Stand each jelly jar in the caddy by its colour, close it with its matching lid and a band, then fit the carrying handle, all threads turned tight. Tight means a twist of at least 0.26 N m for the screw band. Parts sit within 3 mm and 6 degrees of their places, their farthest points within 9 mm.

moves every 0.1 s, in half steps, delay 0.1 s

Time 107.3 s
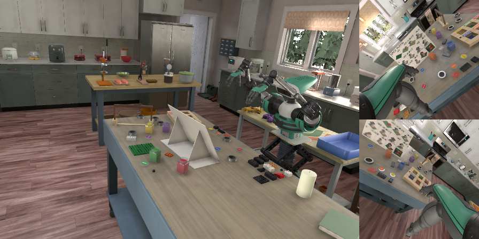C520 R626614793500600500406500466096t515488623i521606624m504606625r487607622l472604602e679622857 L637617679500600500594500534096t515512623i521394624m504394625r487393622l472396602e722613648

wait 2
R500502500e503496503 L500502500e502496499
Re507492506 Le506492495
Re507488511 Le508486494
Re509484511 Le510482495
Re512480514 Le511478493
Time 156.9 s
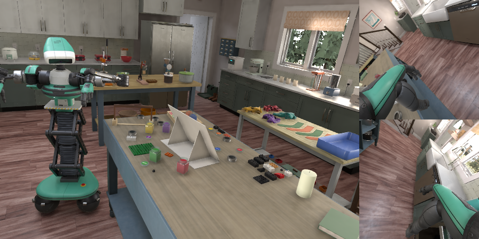C520 R212647657500600500512500401096t515488623i523606624m506606625r490540566l479539560e144621733 L346640674500600500488500599064t515493624i524414626m507414626r490460566l478461559e393616764

B539499527
B542499528
B543500530
B545500531
B546500532
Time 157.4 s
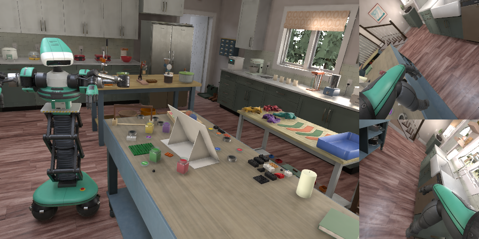C520 R226647632500600500522500402096t515488623i523606624m506606625r490540566l479539560e151621701 L358639662500600500479500598064t515493624i524414626m507414626r490460566l478461559e396616756

B547500532
B548500533
B549500533
B550500534
B549500534
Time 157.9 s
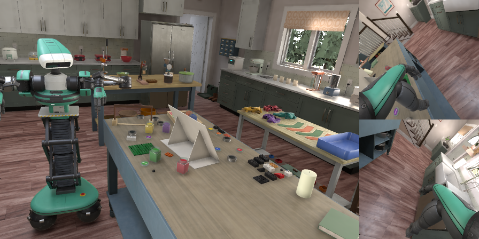C520 R247647605500600500533500406096t515488623i523606624m506606625r490540566l479539560e164621664 L374639649500600500467500594064t515493624i524414626m507414626r490460566l478461559e401616747

B549500534
B549500533
B549500533
B547499533
B546499532
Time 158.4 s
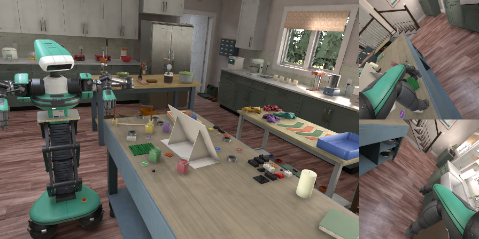C520 R271647579500600500544500410096t515488623i523606624m506606625r490540566l479539560e182621628 L392640638500600500456500590064t515493624i524414626m507414626r490460566l478461559e407616739

B545500531
B544500530
B542500529
B540500527
B537500525
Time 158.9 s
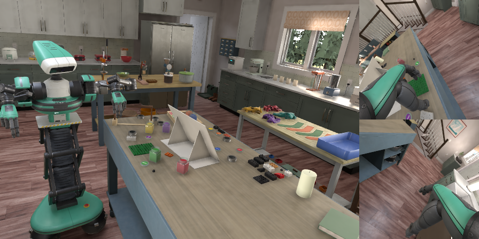C520 R296647558500600500554500416096t515488623i523606624m506606625r490540566l479539560e202621597 L410640630500600500447500584064t515493624i524414626m507414626r490460566l478461559e414616732

B535499524
B532499523
B530499521
B527500518
B524500516
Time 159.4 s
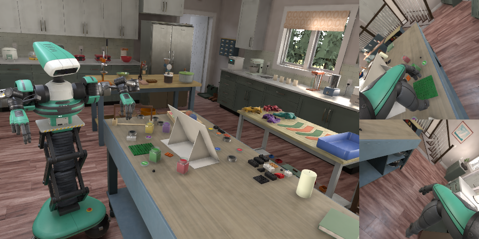C520 R318647543500600500561500421096t515488623i523606624m506606625r490540566l479539560e222621571 L425640625500600500439500579064t515493624i524414626m507414626r490460566l478461559e420616726

B521500514
B518499512
B514499510
B510500508
B507500505
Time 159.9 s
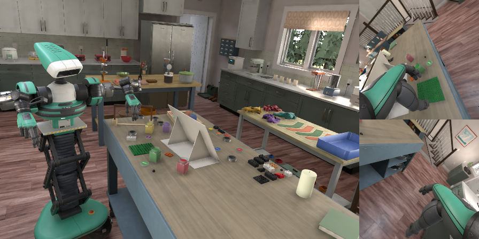C520 R329647536500600500564500423096t515488623i523606624m506606625r490540566l479539560e230621562 L432640623500600500436500577064t515493624i524414626m507414626r490460566l478461559e422616724

hold
hold
hold
hold
hold
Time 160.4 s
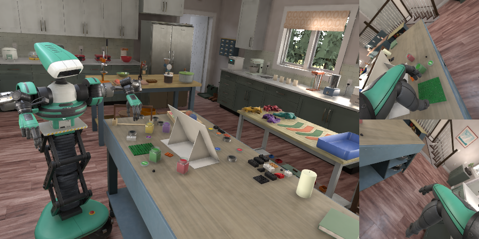C520 R331647535500600500565500424096t515488623i523606624m506606625r490540566l479539560e232621560 L434640623500600500435500576064t515493624i524414626m507414626r490460566l478461559e423616724

hold
E503500
E521500
E552500
E584500
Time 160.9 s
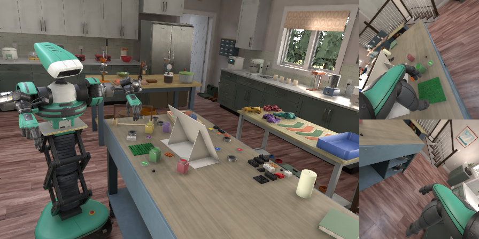C520 R331647535500600500565500424096t515488623i523606624m506606625r490540566l479539560e232621560 L434640623500600500435500576064t515493624i524414626m507414626r490460566l478461559e423616724

E604500
E602500
E579500
hold
hold
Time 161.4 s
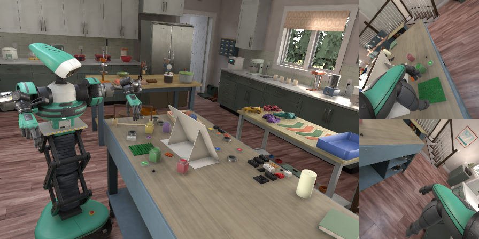C520 R331647535500600500565500424096t515488623i523606624m506606625r490540566l479539560e232621560 L434640623500600500435500576064t515493624i524414626m507414626r490460566l478461559e423616724

hold
hold
hold
hold
hold
L517508487500496500500t500505500i500495500m500495500
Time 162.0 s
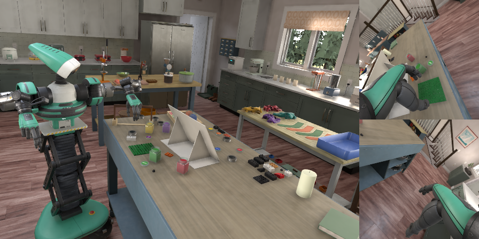C520 R331647535500600500565500424096t515488623i523606624m506606625r490540566l479539560e232621560 L434640623500600500435500576064t515493624i524414626m507414626r490460566l478461559e423616724

L538518470500492500500
L561532450500486500500
L578540439500482500500
L584542433500480498500
L586542431500480498500
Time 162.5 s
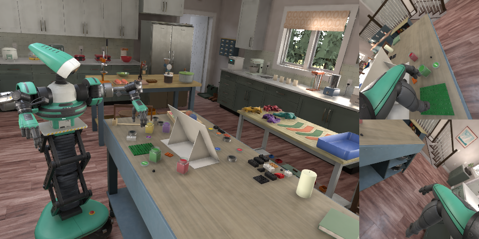C520 R331647535500600500565500424096t515488623i523606624m506606625r490540566l479539560e232621560 L447646613499600500428499569073t515498624i524409626m507409626r490460566l478461559e426616715

L586542431500480498500e515496423
L584544433500480498500
L580548437498480496500
L570558444498482498500
L550558463498488498500
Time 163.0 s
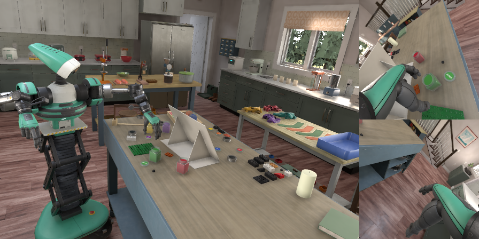C520 R331647535500600500565500424096t515488623i523606624m506606625r490540566l479539560e232621560 L468658596499600500417499556073t515498624i524409626m507409626r490460566l478461559e429616695

L527550482498492498500
L510528495
L500510498
L500498500500500498500
hold
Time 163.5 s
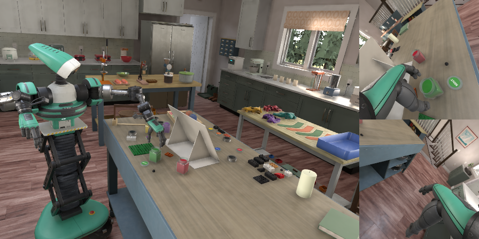C520 R331647535500600500565500424096t515488623i523606624m506606625r490540566l479539560e232621560 L473667592500600500414500551073t515498624i524409626m507409626r490460566l478461559e429620687

L500500498
L505510490500502500500
L507520482500504500500
L505530484
L502538492
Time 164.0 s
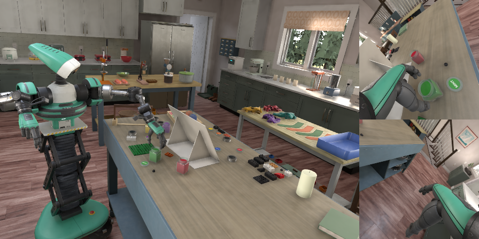C520 R331647535500600500565500424096t515488623i523606624m506606625r490540566l479539560e232621560 L474670589500600500415500553073t515498624i524409626m507409626r490460566l478461559e429621684

L502544498e498510500
L500542500t500497500i500502500m500502500
L500532502t500492500i500507500m500508500
L500524502t500488500i500511500m500512500
L500512500t500489500i500511500m500512500
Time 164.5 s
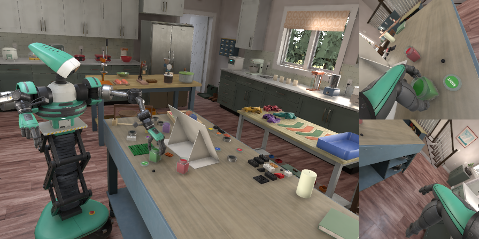C520 R331647535500600500565500424096t515488623i523606624m506606625r490540566l479539560e232621560 L474680589500600500415500553060t515491625i524416626m507416626r490460566l478461559e429624684

Lt500497500i500501500m500502499
Lt501487498i499504499m499505498r500500498l501500499
Lt502473495i499511498m499512496r500500497l501500497
Lt503466491i498517497m499517495
Lt502468492r500500497
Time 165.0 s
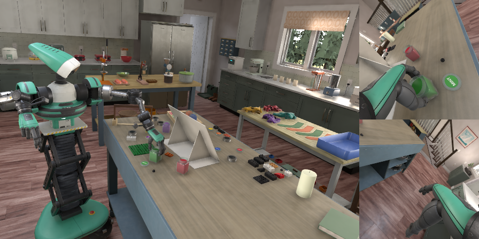C520 R331647535500600500565500424096t515488623i523606624m506606625r490540566l479539560e232621560 L474680589500600500415500553051t515485624i524419625m506420625r490460564l479461557e429624684

Lt503465491i499520497m500520495r500500497l501499498
Lt502465491l501499498
Lr500500497l500499498
hold
L498498500t503468492i498516498m499517496r500499497l500500498
Lt503471493i498515498m499516496l500499498
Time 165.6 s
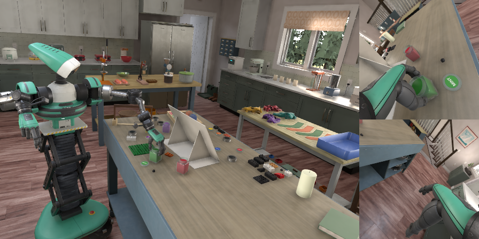C520 R331647535500600500565500424096t515488623i523606624m506606625r490540566l479539560e232621560 L474680589500600500415500553050t515485624i524420625m507420625r490460559l479460554e429624684

Lt502473494i498514498m499515497r500499498
Lt502474495l500499499
Li499513498r499499499l500499499
Lt502475495m500514497
L497490512
L496476530t502473494r500499499
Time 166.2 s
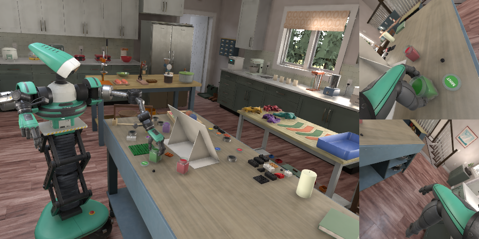C520 R331647535500600500565500424096t515488623i523606624m506606625r490540566l479539560e232621560 L474680589500600500415500553050t515486624i523420625m506420625r490458557l478458551e429624684

L497462556t502470493i499515498m500516496
L495452584t502469493r500499499
L490452604i499516498
L485452609
L479460609t502470493i498515498
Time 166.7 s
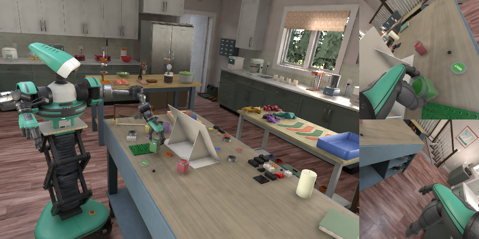C520 R331647535500600500565500424096t515488623i523606624m506606625r490540566l479539560e232621560 L472670610501600500415501553050t515486624i524421626m507421626r490457556l478458551e429622706

L475464611t502471493
L473466611500498502500
L473466611500494502500
L471466610500488502500t502472494i499514498m499515496
L471468610502480502500
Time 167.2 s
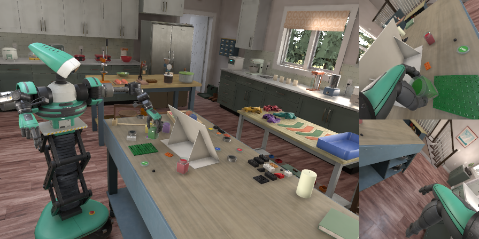C520 R331647535500600500565500424096t515488623i523606624m506606625r490540566l479539560e232621560 L466662635501600499414501550050t515486624i523420626m507421626r490457556l478458551e421621728

L473468611502478502500e443510579
L477470611502476502500e441516572
L489474612502476500500e438518566
L505476613500476500500e438514558
L523482614500476502500e443514547
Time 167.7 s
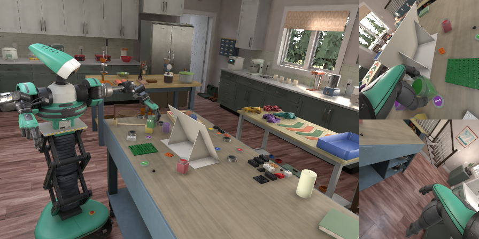C520 R331647535500600500565500424096t515488623i523606624m506606625r490540566l479539560e232622560 L462655663501600500405501532050t515486624i524420626m506421626r490457556l478458551e406624747

L539488611502476502500e456512533
L550494605502478500500e464510524
L556494602502478500500e471506518
L556496600502476500500e479504513
L556496600502476500500e485504509
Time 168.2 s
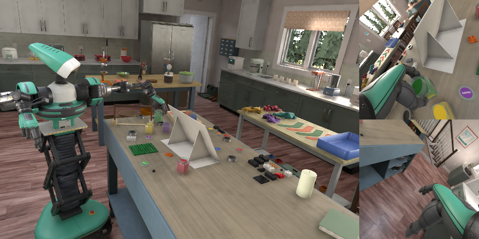C520 R331647535500600500565500424096t515488623i523606624m506606625r490540566l479539560e232621560 L473653691500600500401500512050t515486624i524420626m506421626r490457556l478458551e395627756

L556496602500476498500
L556496604500476498500
L554502604502476500500
L552506603502478500500t502473495i499513498m500514497
L552512601502478498500e504504498
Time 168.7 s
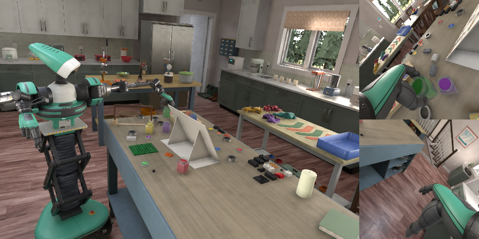C520 R331647535500600500565500424096t515488623i523606624m506606625r490540566l479539560e232621560 L487654717499600501400499491050t515486624i524420626m506421626r490457556l478458551e392627758

L550516603502476498500
L548520601502478498500
L548520603502482498500
L548520601500486498500t502471494i499514498m499515496
L548520603
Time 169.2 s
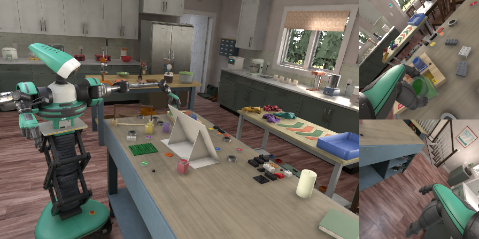C520 R331647535500600500565500424096t515488623i523606624m506606625r490540566l479539560e232621560 L501659747499600501404500472050t515486625i524421626m506421626r490457556l478458551e396626756

L546520599
L546522599
L539524583502500498500
L528526558
L518518531
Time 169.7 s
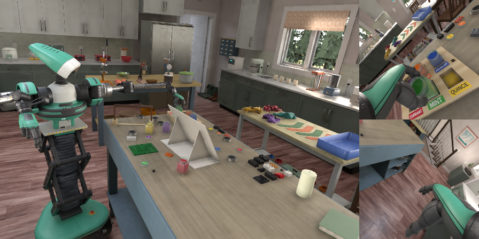C520 R331647535500600500565500424096t515488623i523606624m506606625r490540566l479539560e232621560 L512667769499600501404499471050t515486625i524421626m506421626r490457556l478458551e405625748

L507506512
hold
hold
hold
L497504488
